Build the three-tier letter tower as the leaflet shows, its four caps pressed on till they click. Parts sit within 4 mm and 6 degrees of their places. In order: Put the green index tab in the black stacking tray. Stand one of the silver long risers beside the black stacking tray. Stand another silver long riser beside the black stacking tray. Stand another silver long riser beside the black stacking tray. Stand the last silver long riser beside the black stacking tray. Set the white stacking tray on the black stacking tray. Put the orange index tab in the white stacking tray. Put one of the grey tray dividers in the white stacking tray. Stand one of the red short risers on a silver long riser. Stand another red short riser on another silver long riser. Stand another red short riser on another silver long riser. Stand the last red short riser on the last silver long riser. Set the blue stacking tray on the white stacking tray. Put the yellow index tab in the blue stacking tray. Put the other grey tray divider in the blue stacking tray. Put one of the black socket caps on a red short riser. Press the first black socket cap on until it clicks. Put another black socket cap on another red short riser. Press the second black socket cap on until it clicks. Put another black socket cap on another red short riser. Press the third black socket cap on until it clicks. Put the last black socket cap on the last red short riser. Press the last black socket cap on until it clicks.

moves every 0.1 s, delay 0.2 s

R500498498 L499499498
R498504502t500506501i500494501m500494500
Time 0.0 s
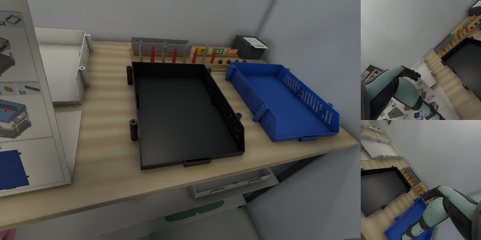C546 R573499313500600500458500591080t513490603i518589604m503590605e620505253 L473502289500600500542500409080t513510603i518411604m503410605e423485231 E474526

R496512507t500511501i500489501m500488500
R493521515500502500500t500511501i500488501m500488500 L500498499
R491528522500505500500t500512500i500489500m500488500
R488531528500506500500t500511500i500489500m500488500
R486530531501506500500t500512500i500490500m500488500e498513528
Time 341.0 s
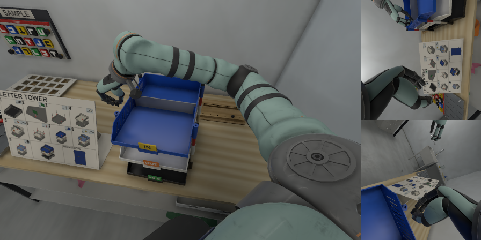C547 R450587346499597526400500495010t513528604i518550605m503551605e544565344 L381569298432571520461490408028t513481605i518441606m503441605e374545202 E466546

hold
hold
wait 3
R502499500
R503499500
hold
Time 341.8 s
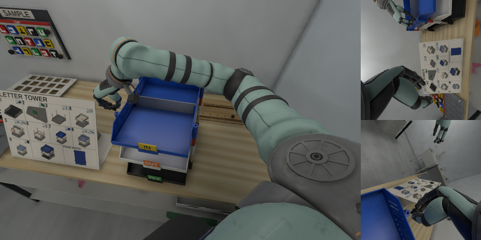C547 R450588346499597526400500494010t513528604i518550605m503551605e543566344 L380569299432571521461490408028t513481605i518441606m503441605e374545202 E466546

hold
hold
R502500499501500501500
R503502498501500502500
R503503498501500502500
R502502498
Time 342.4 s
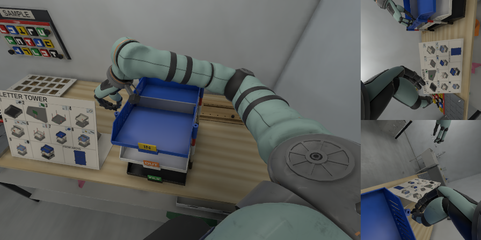C547 R450589346497596527400499494010t513528604i518550605m503551605e545567344 L380569299432571521461490408028t513481605i518441606m503441605e374545202 E466546

hold
R501499499
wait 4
R500499499
hold
R500500500
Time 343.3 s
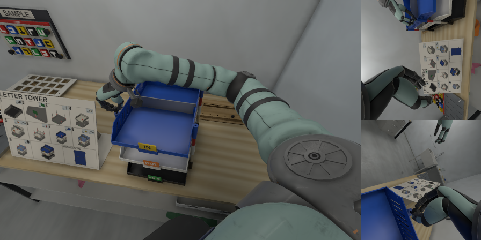C547 R451590345496596527400498494010t513528604i518550605m503551605e545568344 L380569299432571521461490408028t513481605i518441606m503441605e374545202 E466546

R499501500
R499502500501500501500
R501502500501500502500
R502502499501500502500
R503502498502500503500
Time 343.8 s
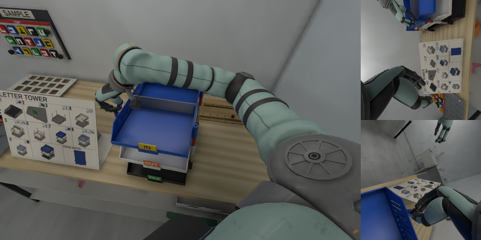C547 R450591346495596528400497494010t513528604i518550605m503551605e545569343 L380569299432571521461490408028t513481605i518441606m503441605e374545202 E466546

R502501498502500503500
R502500499
hold
hold
R501500499t500504499
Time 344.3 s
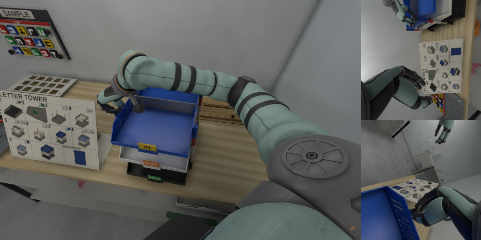C547 R450592345492595530400494493010t513528604i518550605m503551605e547571343 L380569299432571521461490408028t513481605i518441606m503441605e374545202 E466546

Rt500501500i500499500
R501500499t500499500i500501500m500501500
Rt500499500i500501500m500502500
R500496500t500498500i500502500m500503500
R499492500t500497500i500503500m500503500
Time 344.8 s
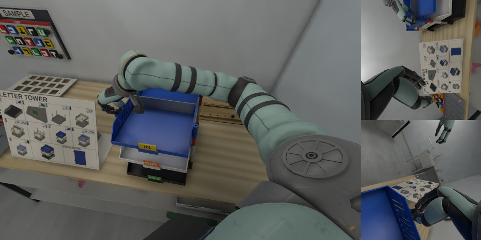C547 R450593345492595530400494493012t512526604i518551605m503552605e547572343 L380569299432571521461490408028t513481605i518441606m503441605e374545202 E466546

R496490499t500494500i500507500m500506500
R493490499t500492500i500509500m500508500
R491492500
R490496500i500504500
R492500499
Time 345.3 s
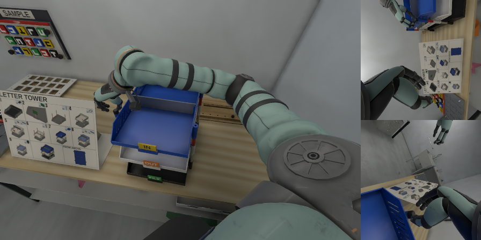C547 R447589346492595530400494493027t512520604i518559605m503559605e543569343 L380569299432571521461490408028t513481605i518441606m503441605e374545202 E466546

R496502499
R500503500
R502504500
R502504500t501499501
R501504501
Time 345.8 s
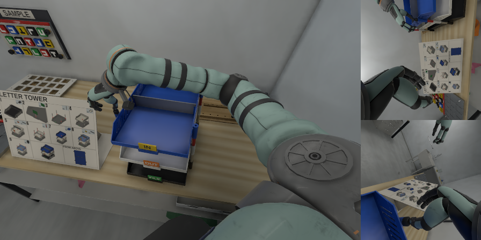C547 R444590346492595530400494494031t511518604i518562605m503562605e541570343 L380569299432571521461490408028t513481605i518441606m503441605e374545202 E466546

R500505502t503498501
R501505502t503497501
hold
Rt504497501
R501504502
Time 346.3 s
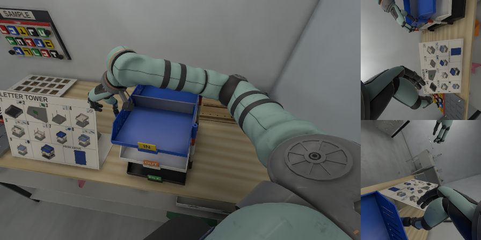C547 R444591346492595530400494494031t510518604i518562605m503562605e540570344 L380569299432571521461490408028t513481605i518441606m503441605e373545203 E466546

R501503501t505496501
hold
R502502501t505496501
Rt505497500
R502502500
Rt505497500
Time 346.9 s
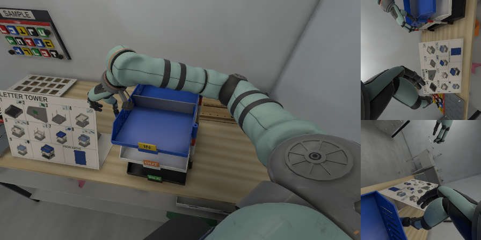C547 R444590346492595530400494493032t512517604i518562605m503562605e540570343 L380569299432571521461490408028t513481605i518441606m503441605e374545202 E466546

R503501499
Rt505497501
R502500499
Rt504496501
R502500499
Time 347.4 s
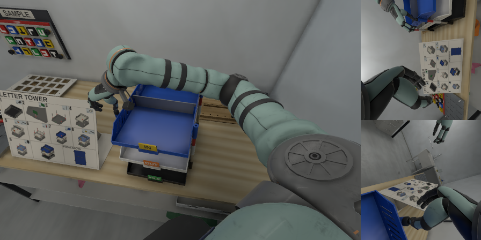C547 R444590346492595530400494493032t513517604i518562605m503562605e541570343 L380569299432571521461490408028t513481605i518441606m503441605e374545202 E466546

R502499499
hold
R502497500
R502496500t502498500
R501494500t499500500
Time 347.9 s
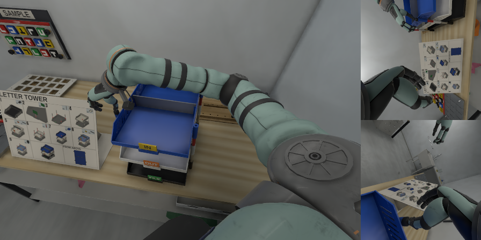C547 R444590346492595530400494493034t516514605i518562605m503562605e541569343 L380569298432571521461490408028t513481605i518441606m503441605e374545202 E466546

R501493499t497502500
hold
Rt498502500
hold
hold
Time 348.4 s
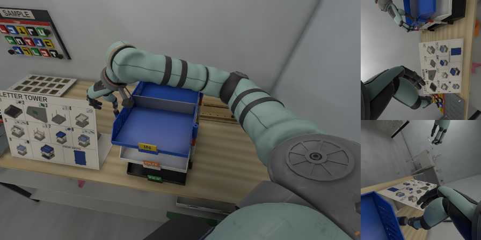C547 R444588346492595530400494494033t513516605i518562605m503562605e541568343 L380569298432571521461490408028t513481605i518441606m503441605e374545202 E466546

R505489502500501500500
R511480507500503500500
R523482516500506500500
R536488525500510500500
R542492530499512500500e534495500
R543493532499512499500e534495498
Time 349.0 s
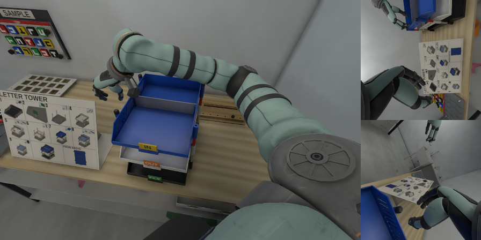C547 R454582353495595531400494503033t513516605i518562605m503562605e549563345 L381569298433571521461490408028t513481605i518441606m503441605e374545202 E466546

R543494532500512499500e533494496
R542495531500512499500
R541497530500512499500
R542497530500512499500
R543498530499512499500
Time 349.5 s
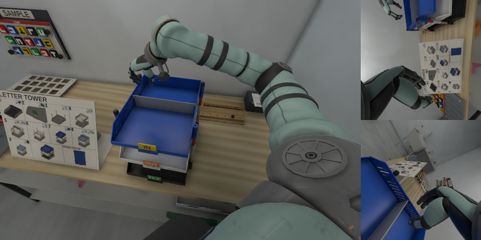C547 R477579370502595530403494525033t513516605i518562605m503562605e568560342 L380569298432571521461490408028t513481605i518441606m503441605e374545202 E466546

R543499530499513500500
R542501530500512500500
R542503530500512499500
R543504529500512499500
R543505528500512499500
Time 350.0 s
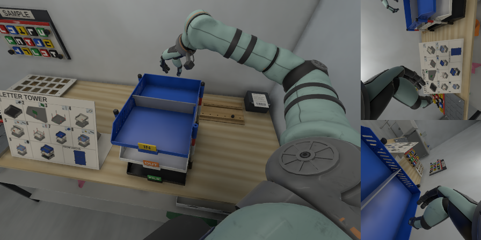C547 R500580388509596527412495547033t513516605i518562605m503562605e582556337 L380569299432571521461490408028t513481605i518441606m503441605e373545202 E466546

R542506527500512499500
R542508527500512499500
R543511526500512500500
R543513525500512500500
R543516523500513499500
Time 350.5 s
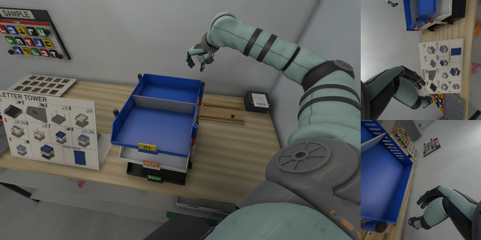C547 R524585403515596523424496565033t513516605i518562605m503562605e590554332 L380569299432571521461490408028t513481605i518441606m503441605e373545202 E466546

R542519521500513499500
R541522519500512500500
R540524517499512500500
R539528514500512499500
R538532510500512499500
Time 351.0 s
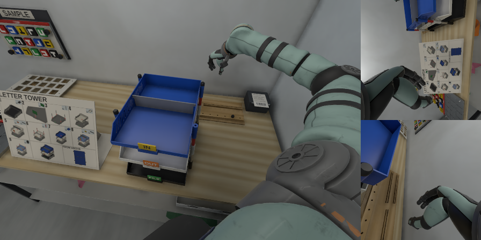C547 R549599416521596516444498583033t513516605i518562605m503562605e594556329 L380569299432571521461490408028t513481605i518441606m503441605e373545202 E466546

R535536506500512500500
R531540502500512500500
R527542496500512500500
R524544492500512500500
R520545488500512499500
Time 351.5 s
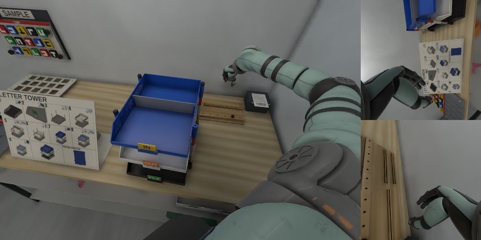C547 R565618418523597511462499592033t513516605i518562605m503562605e595563326 L380569299432571521461489408028t513481605i518441606m503441605e373545202 E466546

R516545485500512499500
R513545482499512500500
R510543480499511500500
R506534482500509500500
R503523486500507500500
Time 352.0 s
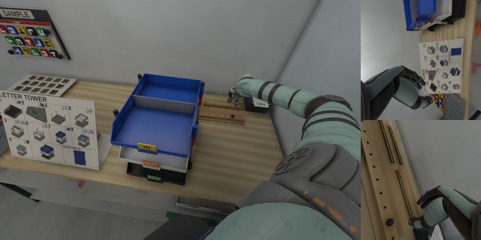C547 R574644410525597504483500599033t513516605i518562605m503562605e596574323 L380569299432571521461489408028t513481605i518441606m503441605e373545202 E466546

R501511492
hold
hold
hold
R500498499
hold
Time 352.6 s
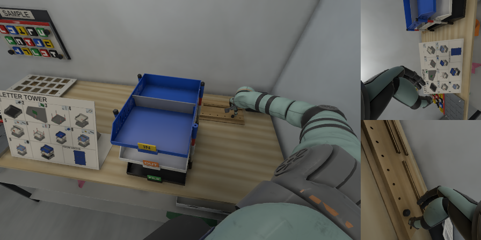C547 R575651407525597502489500599033t513516605i518562605m503562605e596578321 L380569299432571521461489408028t513481605i518441606m503441605e373545202 E466546

hold
hold
hold
R499498498
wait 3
R501505498t500507500i500494500m500495501
R501512498i500489500m500490501
R501514499t500507499i500494500m500493500
R501513499t500506500i500495500m500494500
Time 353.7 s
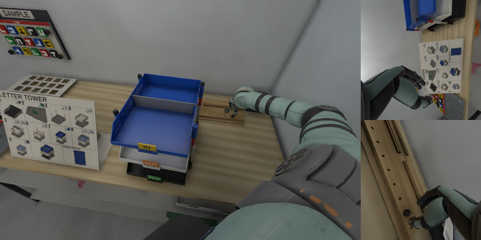C547 R575653407525597502489501599027t513519605i518559606m503559605e595580321 L380569299432571521461490408028t513481605i518441606m503441605e373545202 E466546

R500509499t500501499m500499499
R499505499t500504499i500495499m500498499
R500501499t499502500i500499500m500499500
Rt500503499i500497499m500499500
R500499498t500506498i499495498m500498499
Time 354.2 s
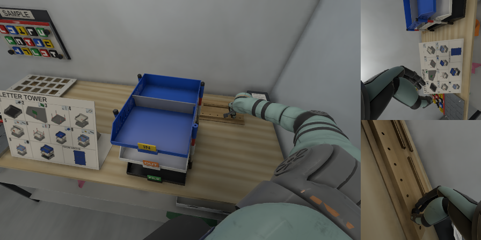C547 R575659407525597502489500599013t513525604i518551605m503552605e593583321 L380569299432571521461489408028t513481605i518441606m503441605e373545202 E466546

Rt501506498m500498499
Rt501504499i500497499m500499500
hold
hold
R500495499
R500491499
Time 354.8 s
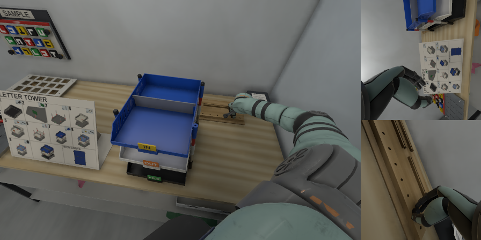C547 R575659407525597502489500599011t513526604i518551605m503551605e593583321 L380569299432571521461490408028t513481605i518441606m503441605e373545202 E466546

R500487499
R500483499
R498478501
R494472504500498500500
R489463506500496500500
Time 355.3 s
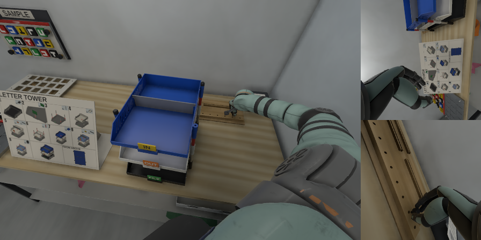C547 R575652407525597503489500599011t513526604i518551605m503551605e595579321 L380569299432571520461489408028t513481605i518441606m503441605e373545202 E466546

R485454508500495500500
R482451507500494500500
R480450505500493500500t501505499i499496499m500499499
R478450501500493500500m500498499
R476451498500493500500t501506499i499495499
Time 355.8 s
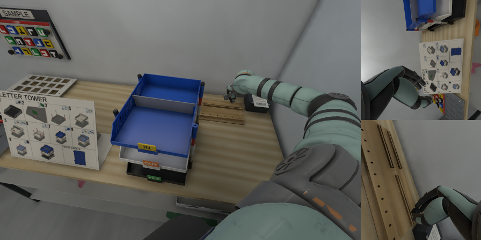C547 R566629411525597505479500598011t513527604i518551605m503551605e597568324 L380569299432571520461489408028t513481605i518441606m503441605e373545202 E466546

R474454495500493500500
R471455492500493500500
R469457489500493501500
R468459486500493501500
R466462482499493500500
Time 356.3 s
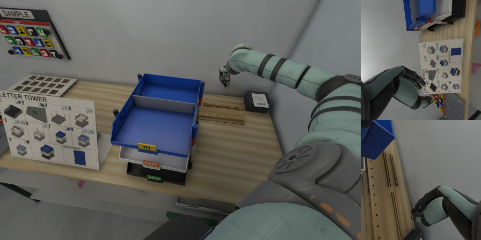C547 R552604408525597509466500594011t513527604i517551606m503550605e597557326 L380569299432571520461489408028t513481605i518441606m503441605e373545202 E466546

R464465479499493500500t500504499i500496499m500499500
R463469477500494501500
R462472475500494500500
R461475473499493500500t500503499i500497499
R460477472499493500500t500502499m501500500
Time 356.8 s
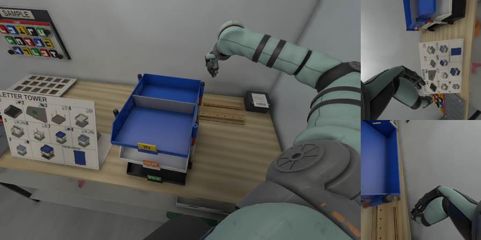C547 R532587397523596512454500589011t513527604i518551606m503550605e593552329 L380569299432571520461489408028t513481605i518441606m503441605e373545202 E466546

R460480471500493501500i500498499
R459483470500493501500t500503499i500497499
R458487469499493500500t500506499i500496499m500499500
R458489470499493500500m500498499
R457491470500493500500
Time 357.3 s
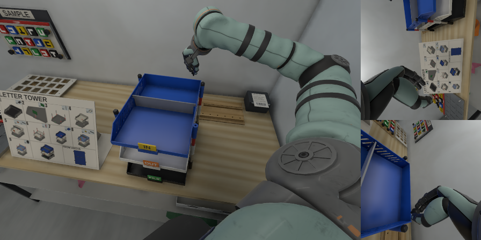C547 R509577382522596515443500582011t513526604i518550605m504551605e583552336 L380569299432571520461489408028t513481605i518441606m503441605e373545202 E466546

R457494470500493501500t501506499i499495499m500497499
R456497471500493501500t501505499
R456499473500493500500t501504499i500496499m500499500
R455502475500493500500t501503499i500497499e457508510
R456504478499494501500i500498499e457510507
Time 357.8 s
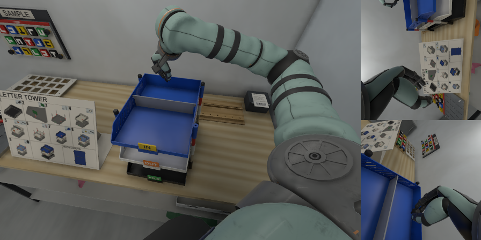C547 R485575367520596518433500574011t513526605i518550606m504550605e564552343 L380569299432571520461489408028t513481605i518441606m503441605e373545202 E466546

R464505484499496501500t500502499
R475503489t500502500
R488502494501499501500m499500500
Rt500504499m500500499
R502499499t500504499
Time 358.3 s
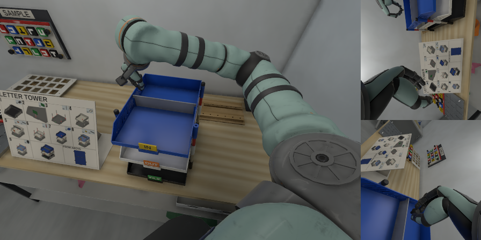C547 R468578359518596519428500570012t513526605i518550606m503550605e549555346 L381569298432571521461490408028t513481605i518441606m503441605e374545202 E466546

Rt500503499
Rm500499500
Rt501504499i500497499
R501499500
R502499500
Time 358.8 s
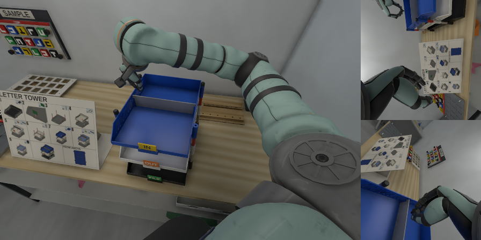C547 R468578359518597519428500569012t513526604i518550606m503551605e548556345 L380569299432571521461490408028t513481605i518441606m503441605e374545202 E466546

hold
hold
hold
hold
B499501496
B495505486
